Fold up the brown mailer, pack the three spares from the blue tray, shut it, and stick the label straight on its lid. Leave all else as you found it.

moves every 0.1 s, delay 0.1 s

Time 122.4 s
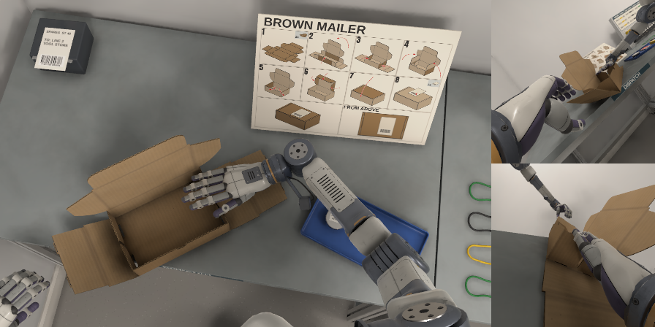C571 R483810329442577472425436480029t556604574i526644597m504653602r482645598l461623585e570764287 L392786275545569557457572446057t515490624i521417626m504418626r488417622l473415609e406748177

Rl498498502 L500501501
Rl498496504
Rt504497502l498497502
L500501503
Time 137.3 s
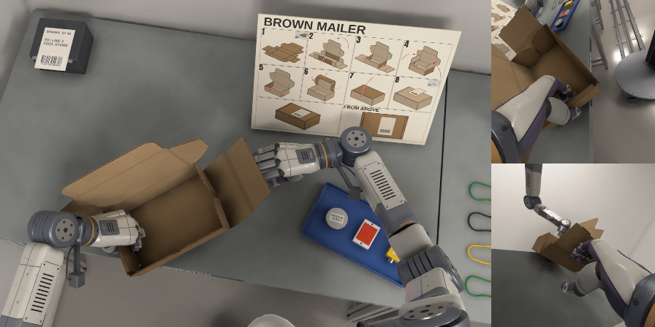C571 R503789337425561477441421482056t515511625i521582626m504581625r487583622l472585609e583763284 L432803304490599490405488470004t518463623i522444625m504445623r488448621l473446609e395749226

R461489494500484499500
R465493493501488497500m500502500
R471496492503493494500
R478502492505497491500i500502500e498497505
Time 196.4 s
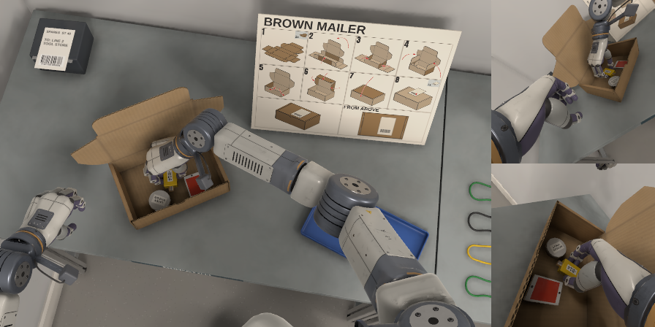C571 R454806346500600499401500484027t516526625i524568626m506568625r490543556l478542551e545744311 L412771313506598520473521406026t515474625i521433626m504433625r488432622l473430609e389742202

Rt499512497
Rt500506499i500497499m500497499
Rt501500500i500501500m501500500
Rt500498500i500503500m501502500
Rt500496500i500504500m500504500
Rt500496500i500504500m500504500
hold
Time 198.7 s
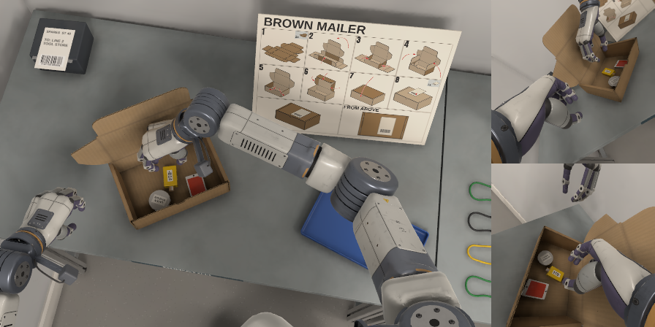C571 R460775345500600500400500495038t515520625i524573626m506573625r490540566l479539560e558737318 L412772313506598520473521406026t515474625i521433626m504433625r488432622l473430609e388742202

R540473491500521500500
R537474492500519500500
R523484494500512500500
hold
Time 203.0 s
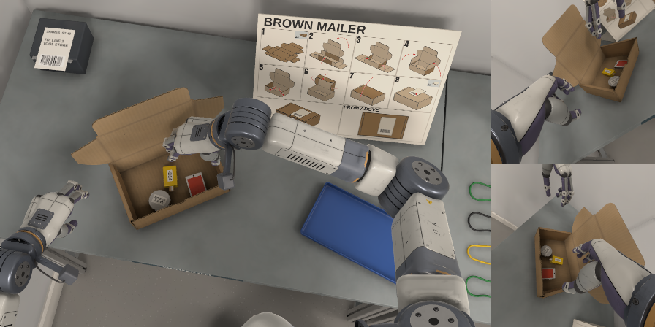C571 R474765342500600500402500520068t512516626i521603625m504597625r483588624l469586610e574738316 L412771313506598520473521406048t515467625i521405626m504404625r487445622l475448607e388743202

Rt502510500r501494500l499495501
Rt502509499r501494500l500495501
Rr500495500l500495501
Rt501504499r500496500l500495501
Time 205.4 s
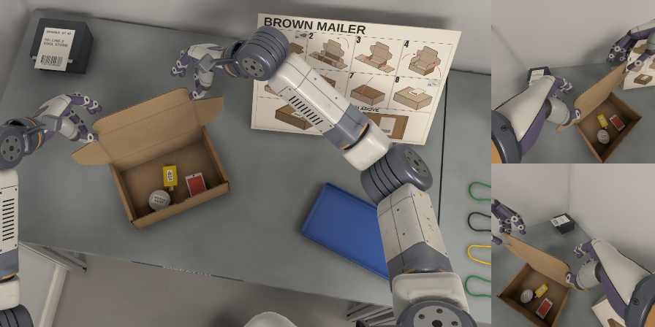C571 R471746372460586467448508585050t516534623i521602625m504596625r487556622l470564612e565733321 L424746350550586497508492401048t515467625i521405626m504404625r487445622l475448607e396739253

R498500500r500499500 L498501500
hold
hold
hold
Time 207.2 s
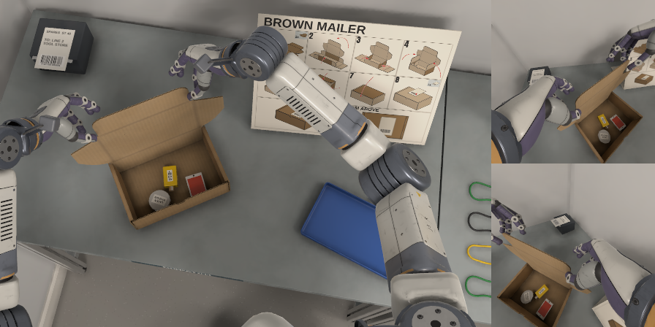C571 R471746372460586467447508585050t516534623i521602625m504596625r488555621l470564612e565733321 L424746350550586497508492401048t515467625i521405626m504404625r487445622l475448607e396739253

hold
hold
R500513499500499500500t499499501i501505498l501498499 L500513499501498500500
R501525498501498500500 L500525498501496500500
R501530497i501505498l501497499 L500530498
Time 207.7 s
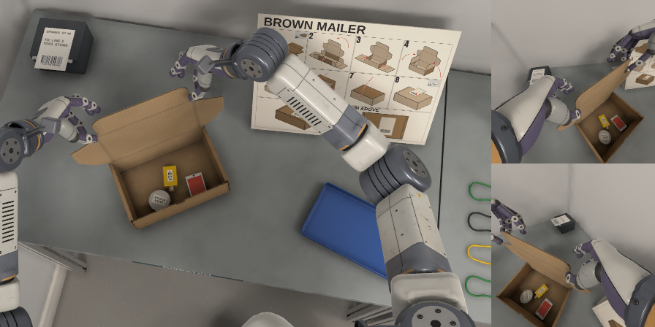C571 R471752372461586467446507584052t515533624i521603625m504596625r488555621l471562612e566735319 L424752350551586499511493401048t515467625i521405626m504404625r487445622l475448607e396741251

R500523499i500505498l501496499 L500523500
R500521500l502496499 L500520500
R500518500i500505498l502497499 L500518500
R500512500l501498499 L500512500
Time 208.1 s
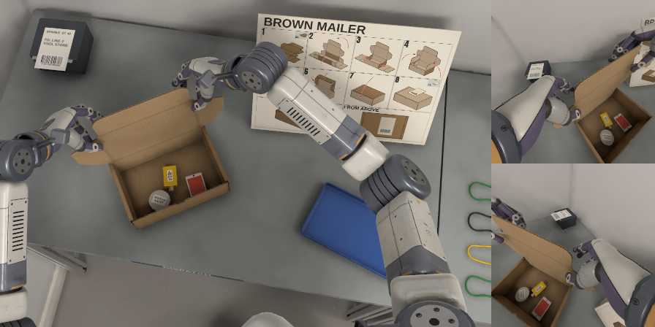C571 R471760371461586467446507584052t515533624i521605624m504596625r488555621l473557610e566738317 L424760350551586500511493401048t515467625i521405626m504404625r487445622l475448607e398744248

Rl501498499
Rl501498498
Rl501498498
Rl501498498
Rl501498499
hold
L501500500
hold
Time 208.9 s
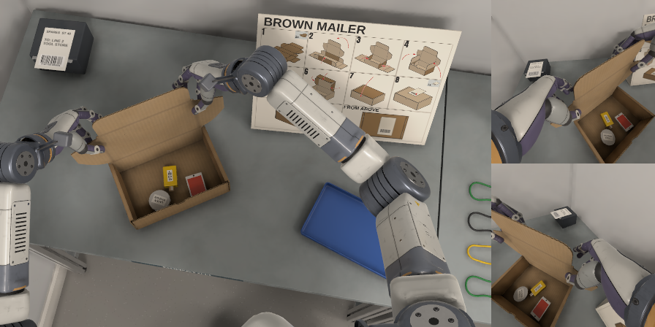C571 R471761371461586468446507584053t515533625i521605624m504596625r488555621l475553607e566739317 L424761350551586500511493401048t515467625i521405626m504404625r487445622l475448607e398745248

hold
hold
R499500501500511500500 L499499501500489500500
R499500502500522500500 L499499502500479500500
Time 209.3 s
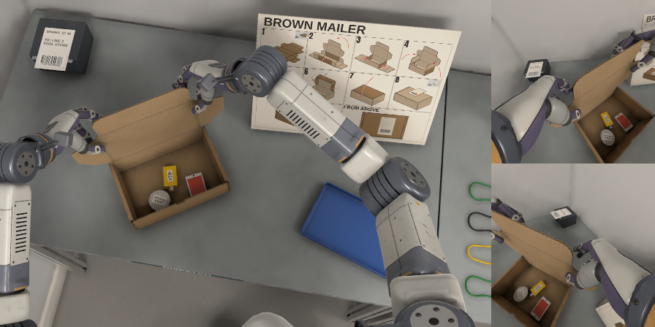C571 R470761372458586471454507588053t515533625i521606624m504596625r488555621l475553607e566739316 L424761351550586504520493402048t515467625i521405626m504404625r487445622l475448607e398745247

R500500501500528500500 L499500502500474500500
R501500500500528500500 L499500501500473500500
R501500499500528500500 L499500501500473500500
R500500499500528500500e491510492 L500500500500473500500
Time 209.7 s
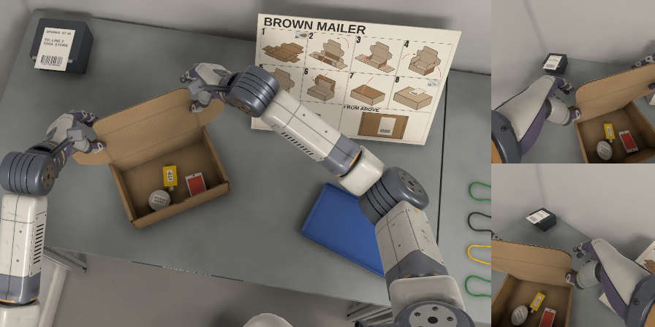C571 R471761373450586489491507599054t514531625i521606624m504596625r488555621l475553607e565744313 L423760352546586522554493416048t515468625i521405626m504404625r487445622l474447607e401750244

R500500498500528500500t501502499l500499499 L500500499500474500500
R501500497500528500500t502503499 L501500498500473500500t501499499
R500501496500529500500t504507498l500496498 L502500498500473500500t502498499l501502499
R500501496500527500500t505509497l501494497 L503501497500473500500t503496498
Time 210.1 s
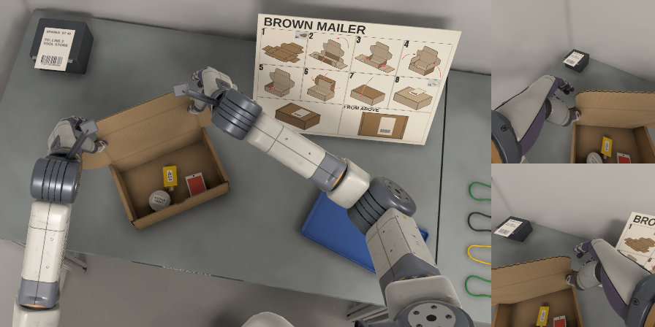C571 R471761373450586509529507595054t514532624i521606624m504596625r488555621l475554607e559748309 L423760351535586537580493441050t514470625i521405626m504404625r487445622l475446607e408755245

R499500497500518500500t507510497l501493497 L503501497499473500500t504493498l502505498
Rt507511496l502493497 L504501498499475500500t505490497l502506498
L503500499500483500500t506487496l502507497
hold
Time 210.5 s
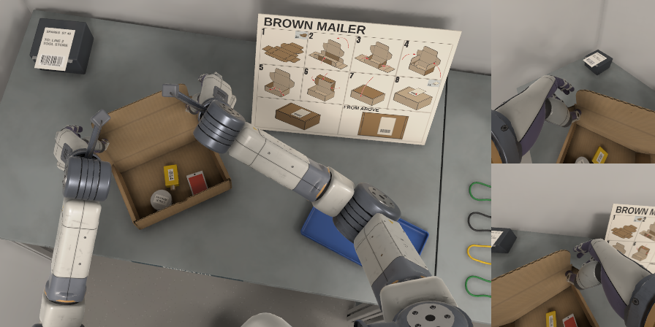C571 R471761372451586514539507592048t518538622i521606624m504596625r488555621l478549605e555749308 L423760351523586545593493465046t516465623i521405626m504404625r487445622l477449606e416758249

hold
Rt492488504i500502499l496507504 L500500500
Rt488483505l495509504
Rt488483504l494511504
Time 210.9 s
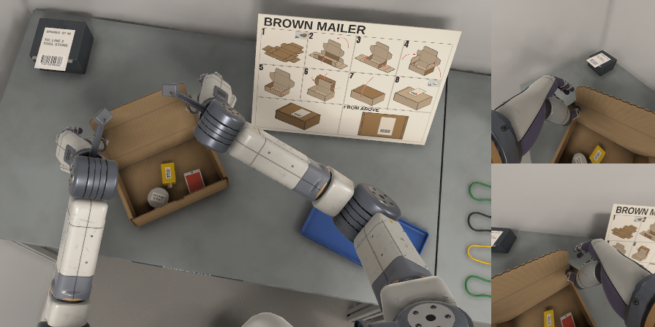C571 R471761372451586514539507592054t513531625i521605624m504596625r487556622l475555608e555749308 L423761351523586545594493466041t518461622i521405626m504404625r487445622l478450605e417758249

Rt499498501r500499500
Rt505506499r500497499l500499499
Rt506508498r501495499l502494498
R498500498500502500500t504505499r501494498l503493498 L500500500500498500500
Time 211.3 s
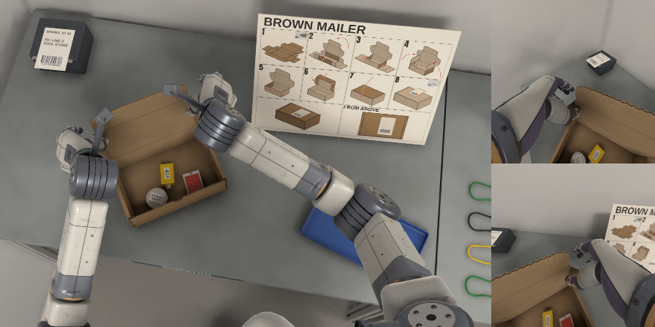C571 R471761372451586514539507592054t513530625i521604625m504596625r487556622l473557608e555749308 L423760351523586545594493466041t518460622i521405626m504404625r487444622l478451605e417758249

R495500496500511500500r501493498 L501500499500489500500
R492501493499517500500t501501500l501497499e478500496 L504500498500483499500
R492500492499506501500r500497499l501497498 L506500497499494499500
R495500493498488501500r500499498 L506500497499511498500t495516506r500503498l494494503
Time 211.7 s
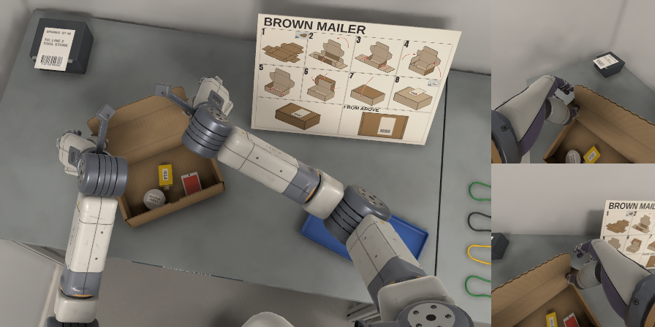C571 R469761370452586518548508587052t515533624i521604625m504596625r487554622l475552606e550749307 L424761350519586547597492475038t519457621i521405626m504404625r487442623l477451605e420759251

R497500493498475501500r500500498l500499500 L506500497499523498500t492524506r501506497l492490504
R498500493498472501500r501501499l500501501 L506499497499527497500t493519504r502509495l494492503
R498500494498472501500 L506499497499528498500t500500499r502511495l501500500e477493486
R499500495498473501500r501497500l500501501 L505499497500528498500t503491499r502512495l503504499e476491487
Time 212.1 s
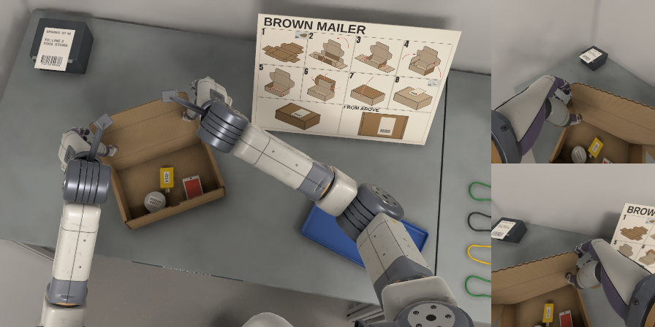C571 R468761367449586497513511599053t514532625i521604625m504596625r488557621l475553607e558749308 L427760348536586535581489443055t513475626i521405626m504404625r488447620l473444608e413757246

R499499494498473501500r501495500 L505500497500527498500t503491499r501510497
R499500494498473501500t502503499r501493500 L504500496499527498500t502495499r501505500l501502499
R500499495498473500500t504505498r500492500l500499499 L504499496499527499500r500498503l501501499
R501499496499475500500r499493499e511487510 L504499497499526499500r499490505
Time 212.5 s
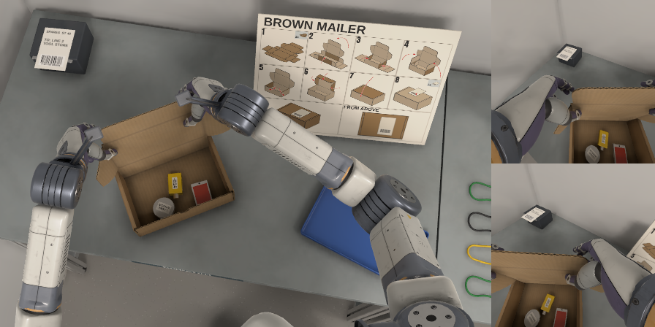C571 R468761364453586479480513597053t515532624i521604625m504596625r488553623l474553607e565745311 L429760346547586521558488420048t515468625i521405626m504404625r489452620l474447607e405753243

R501499497499484501500t504506497r499495497 L502500498500517499500r498488504
Lr498491501
R500500500500499500500 Lr499497499
Lr500503498
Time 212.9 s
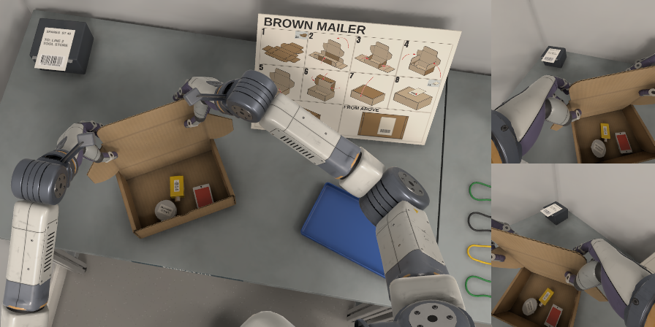C571 R468761363456585472466513593050t517534622i521604625m504596625r487551621l474552607e566743313 L429760346550585513545487412048t515467624i521405626m504404625r487440623l475447607e403751243

L500500500r501504499
Rt498492502i500488501m500488500r501501501l498523502 Lt500511500i500510500m500512500r501486499l498478502
hold
Ri500488500m500488500 Li500509500m500512500
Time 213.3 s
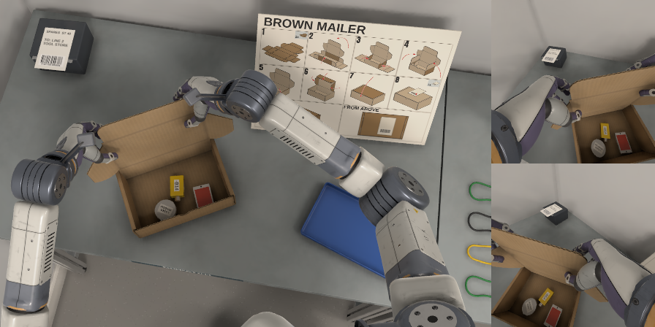C571 R468761364456585472466513593046t516528624i521593626m504585625r488552622l472573609e566743313 L429760346550585513545487412047t515477625i521414626m504415625r488429622l473428609e403751243

R500500499i500491499m500488500 Li500510500m500512500
Ri500489500m500488500 Li500510500m500511500
Rt499499500i500488500m500495500 Li500510500m500505500
Ri500488500m500497500 Lm500503500
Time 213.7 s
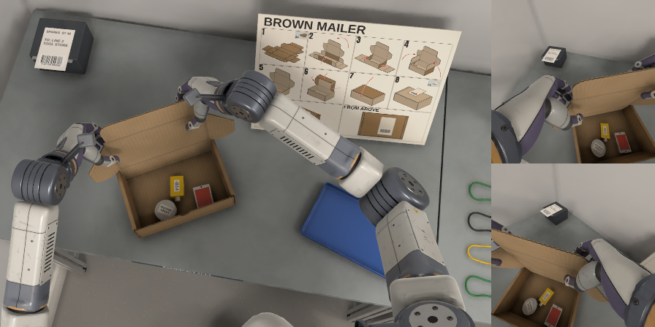C571 R468761363456585472466513593036t515527624i521581626m504574625r488552622l472575609e566743313 L429760346550585513545487412038t515478624i521424626m504426625r488427622l473425609e403751243

Rt500495500i500491500r499516500 Lt500497499i500502499
Rt500495500r500523501 Lt500501500i500501500
Rr500518500 Lt500501500
R504497501 L498495499
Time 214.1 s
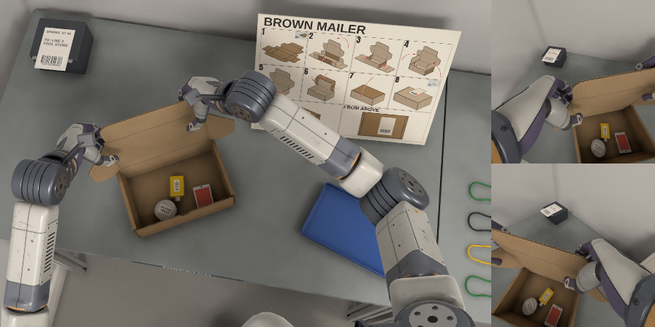C571 R468761363456585472466513593036t515522624i521572626m504573625r487572622l472575609e566743313 L429760346550585513545487412036t515478624i521427626m504427625r488427622l473425609e403751243

R510490504r500501499 L495486498
R516484506 L489479496500502501500
R518481506 L485477493501506504500
R523482505503497499500 L480480490502511506500
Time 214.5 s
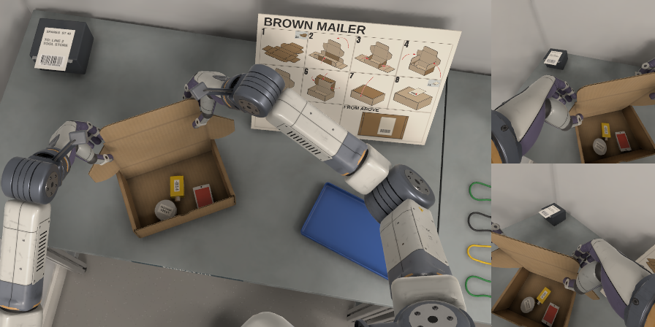C571 R475755365456585472466513593036t515521624i521572626m504573625r487573621l472575609e570741314 L425753344548587512541489409036t515478624i521427626m504427625r488427622l473425609e399748243

R531481504507492497500 L477484488504515508500
R539482503511489495500 L475487487504516509500
R542482502513487494500 L476487487505517510500
R534487501510489496500 L481489490504514508500
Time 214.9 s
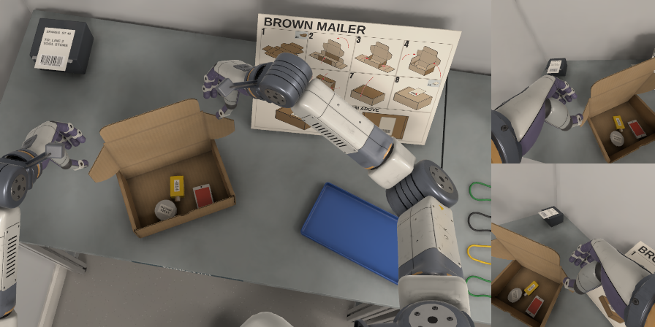C571 R488749367464591479455503589036t515521624i521572626m504573625r487573621l472575609e582737315 L416748339540591508524498403036t515478624i521427626m504427625r488427622l473425609e392742239

R518493501505494498500 L490494495
L497499499500502501500
hold
hold
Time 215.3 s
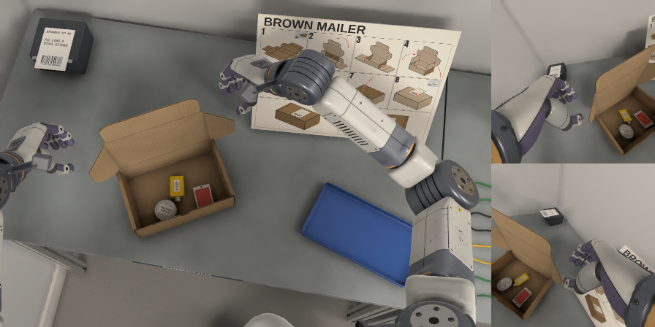C571 R493747367467592481450500587036t515521624i521572626m504573625r487573621l472575609e586736314 L413746338537593507517500401036t515478624i521427626m504427625r488427622l473425609e390741238

hold
hold
hold
L501500500
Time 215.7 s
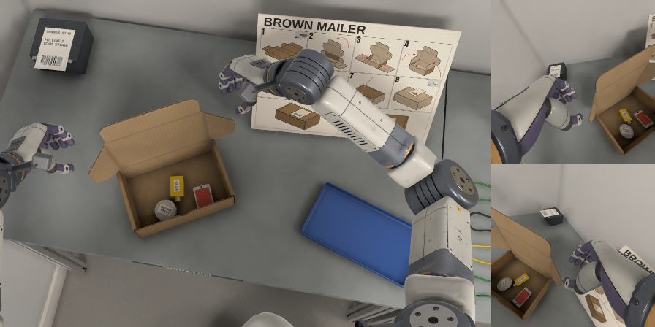C571 R493747367467592481450500587036t515521624i521572626m504573625r487573621l472575609e586736314 L413746338537593507517500401036t515478624i521427626m504427625r488427622l473425609e390741238

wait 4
Lt500504501i501495501m500498500r500501500
Lt500514502i502484502m500490502r500511495l501506499
Lt500525500i502476500m501478501r502529475l504522491
Lt500527498i502477498m502472500r502531455l506536469
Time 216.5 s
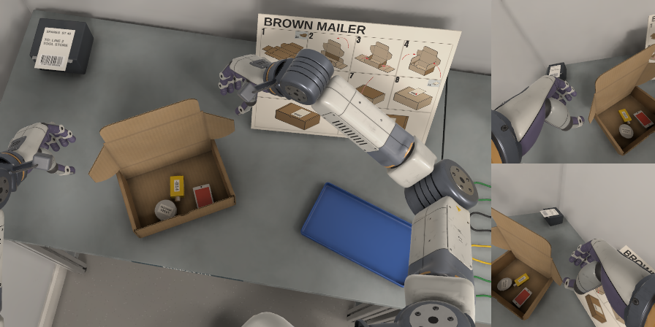C571 R493747367467592481450500587036t515521624i521572626m504573625r487573621l472575609e586736314 L413746338537593507517500401073t515497626i523407627m505411627r488451605l475443603e390741238

Lt500520497i501484497m502478498r503517458l504527458
Li501491498m501488498r501502474l503510467
Lr500499489l500499484
Lr500500495l500499494
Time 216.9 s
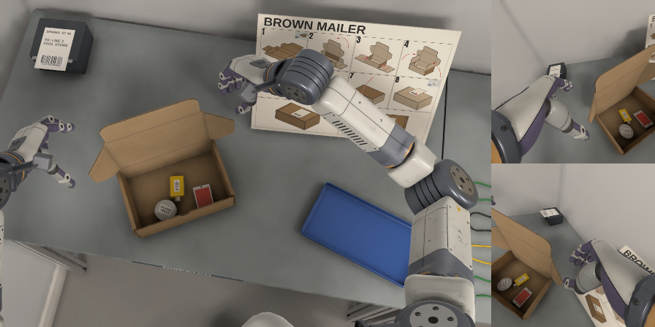C571 R493747367467592481450500587036t515521624i521572626m504573625r487573621l472575609e586736314 L413746338537593507517500401096t515512623i524396625m506394625r490459568l478461563e390741238

Ll500500496
Ll501500498
Lr500500499l501500499
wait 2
Rt500496501i500505501m500502500r500499500
Rt500486502i501516502m500510502r501489495l502494499
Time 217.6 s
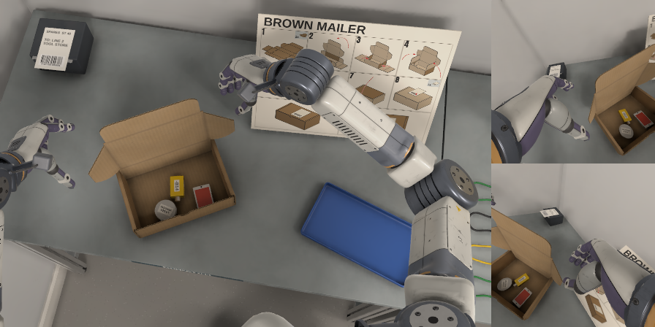C571 R493747367467592481450500587036t515521624i521572626m504573625r487573621l472575609e586736314 L413746338537593507517500401096t515512623i524396625m506394625r490460566l479461560e390741238

Rt500475501i502523501m501522502r502471475l505475490
Rt500473498i502526498m502528500r502469455l507466472
Rt500481497i502518497m502522498r502484458l505473459
Rr501497473l501490464
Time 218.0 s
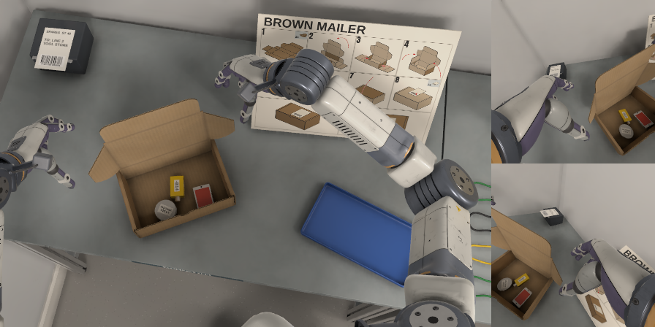C571 R493747367467592481450500587091t515494625i523601626m505599627r490540585l478543588e586736314 L413746338537593507517500401096t515512623i524396625m506394625r490460566l479461560e390741238

Rl500499483
Rr500500495
Rm500501500l501501497
Rl500501497
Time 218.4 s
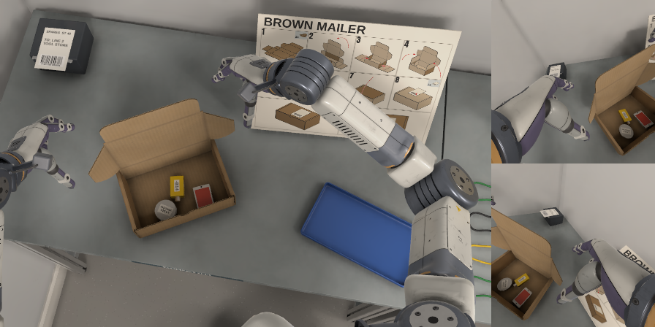C571 R493747367467592481450500587096t515488623i524604625m506606625r490540566l479539561e586736314 L413746338537593507517500401096t515512623i524396625m506394625r490460566l479461560e390741238

Rl500500498
hold
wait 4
R504499496505488500500t500503501i500497501m500496500 L499499494504511503500t500494501i500503500m500504500
R509499492510476500500t500511502i500488501m500488500 L499499489507522506500t500484501i500512500m500512500
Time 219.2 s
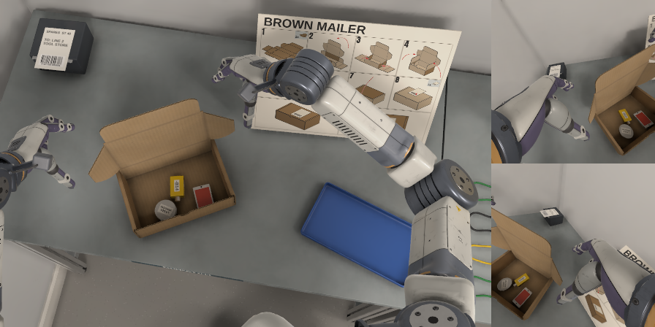C571 R494747366469593481442497581096t515490624i524602626m506604625r490540566l479539560e586736314 L413746337535593506508504400095t515508624i523400626m506396625r490460566l479461560e390741237

R512498490513469500500t500511501 L498498485510529508500t500485501i500510500m500512500
R512498489514468501500t500512500i500491499m500489500 L499498485510530508500t500488500i500507499m500512500
R512498490514468501500t500509499i500492499m500488500 L498498486510529508500t500487500i500509499m500512500
R512499490513468501500t500510500i500490500m500488500 L498499486509529508500t500486500i500511500m500512500
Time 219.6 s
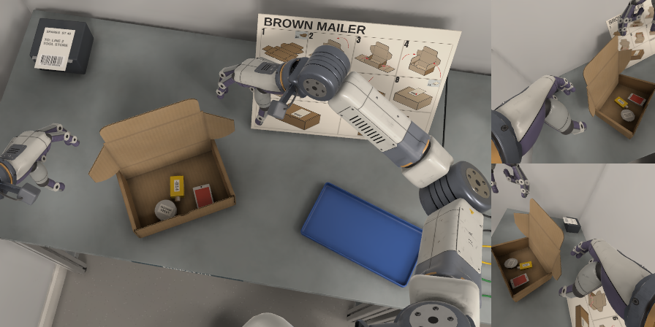C571 R498746362475596487416485552070t515504624i524589625m506590626r490540566l479539560e593734313 L412746331528596506473514405066t515492624i523411626m506411625r490460566l479461560e386739233

R512498490513469500500t500513500i500488500m500488500 L497500486509529508500t500487500i500511500m500512500
R511499490513469500500t500512500i500488500m500488500 L498499486510530507500t500490500i500512500m500512500
R510499491514469501500t500510500i500488500m500488500 L498499486510529507500t500491500i500512500m500512500
R507500493514468502500t500509500i500493500 L499499488510529508500t500502500i500502500m500501500
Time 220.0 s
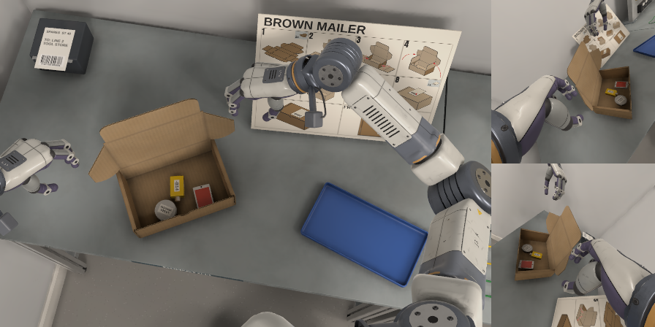C571 R503746358478598496402478504038t515519625i524572626m506572626r490540566l479539560e595732313 L411745325520597510432521430033t515477625i523428626m506428625r490460566l479461560e385737231

R503503496514469503500t500509500i500494500m500494500 L500501492511528508500t501492498i500504499m500504499r500500499l500500498
R498505499514469505500t500502499i500497499m500497499l500500499 L502503497513528507500t500497500i500505500m500505500r499500500l500500499
R494507502514470507500t501513497i499490498m500491497r500500498l500500498 L504506501514528506500t501489498i500507499m500506499r500500499l500500499
R492507504514470508500t500504499i500497499m500497499r500500499l500500499 L506507505515527506500t502478493i499512497m500511496r500500497l500499498
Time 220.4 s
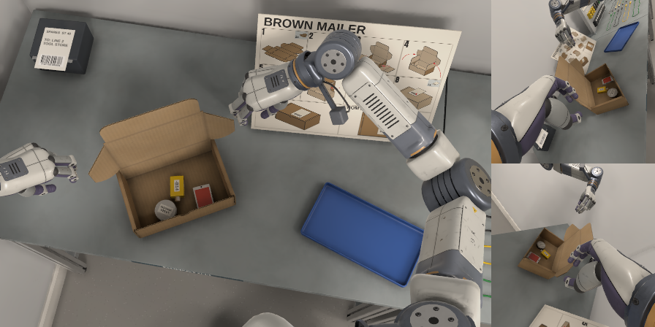C571 R502748359471596504412475459019t515529623i523564624m506564624r490540565l478539559e590733315 L412747324517596521409523465021t516469623i523434625m506433624r490460565l479461559e386737234

R492507505515470507500t501512498i499495499m500495499r500500498l501501498 L507507507516527506500t500497500i500502500m500502500r501500500l500500501
R492507505515469507500t500496502i501504502m500504502r500500501l501500501 L507508507516527506500t500494498i500504499m500505499r500500499l500500499
R492507505515470507500i501504501 L506508507516527505500t499514504i501495502m500495503r500500502l500500501
R492507505514470508500 L506508506516526505500l500500501
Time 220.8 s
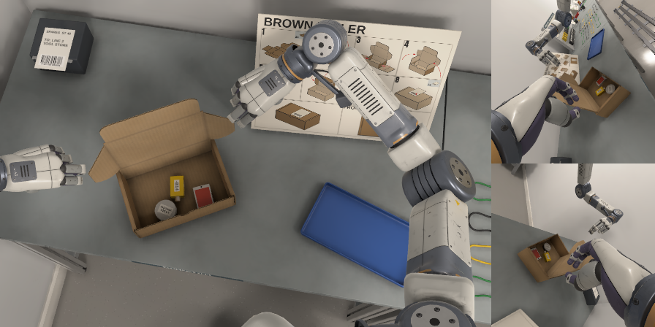C571 R499750360460591509435479427022t515529624i524566625m506566625r490540566l479539559e581732318 L415749327519592533402520500012t516464622i523437624m506437624r490460564l478461558e388737240

R492507505514470508500i500501500 L506507507516526505500
R492507505514470508500 L506507507516526506500
R492507505515470508500 L506508508516527506500i500499500
R493507506514472507500 L505508507515525506500
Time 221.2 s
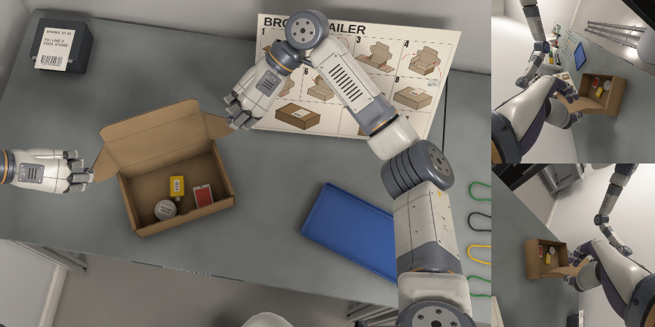C571 R495752362447584507473490404025t515527625i524567625m506567626r490540566l479539560e572729322 L417752331527585545408509539026t515474624i524433626m506433626r490460566l478461560e391737247

R495505503509482504500 L504505505510517503500
R498502502504492502500
hold
L500499499
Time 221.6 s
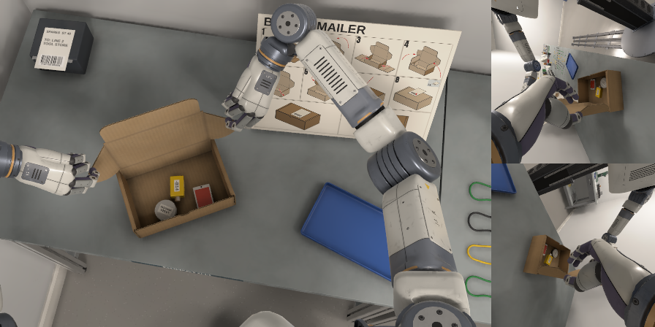C571 R493754363442582504490498401025t515527625i524567625m506567626r490540566l479539560e568727324 L418753332532582548415502553026t515474624i524433625m506433626r490460566l478461560e392737249

hold
hold
hold
L499500501
hold
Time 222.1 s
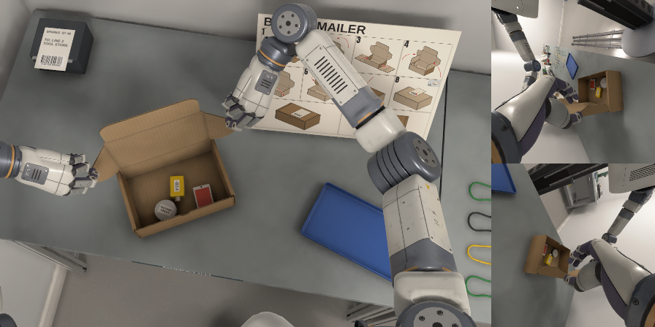C571 R493754363442582504489498401025t515527625i524567625m506567626r490540566l479539560e568727324 L418753332532582548415503552026t515474624i524433625m506433626r490460566l478461560e392737249

L499500500
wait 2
R496506500 L502505503
R491513501 L504510506
R488517501501499500500 L505513508
